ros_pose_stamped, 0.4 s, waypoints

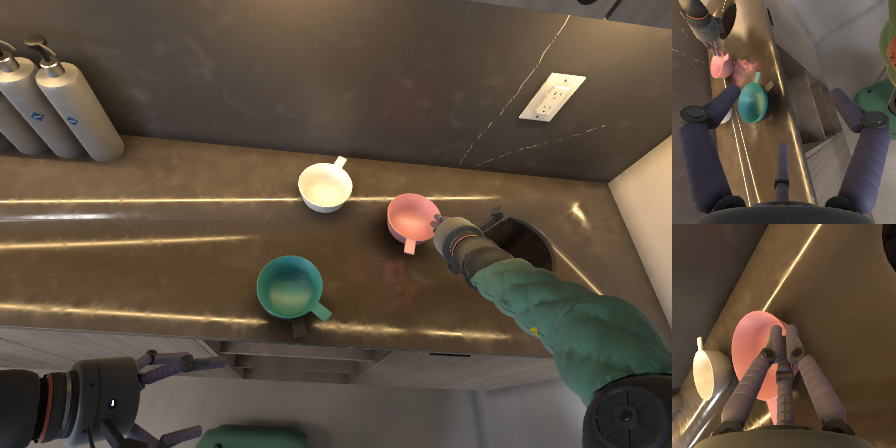R 677 -415 56, 75 1 -67, -20 -95 -23, 7. L 319 -5 178, 23 -75 -62, -96 -8 -26, 102. Camera 274 -126 706, 50 -8 -86, 3 -99 11
right_pose: {position: {x: 0.6769, y: -0.4148, z: 0.0563}, orientation: {x: -0.902, y: 0.140, z: -0.403, w: 0.066}}
right_gripper: {position: 0.0066}
left_pose: {position: {x: 0.3194, y: -0.0054, z: 0.1775}, orientation: {x: 0.623, y: -0.648, z: 0.391, w: 0.198}}
left_gripper: {position: 0.1020}

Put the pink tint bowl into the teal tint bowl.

right_pose: {position: {x: 0.6760, y: -0.4136, z: 0.0977}, orientation: {x: -0.903, y: 0.127, z: -0.405, w: 0.069}}
right_gripper: {position: 0.0005}
left_pose: {position: {x: 0.3195, y: -0.0054, z: 0.1777}, orientation: {x: 0.624, y: -0.648, z: 0.391, w: 0.198}}
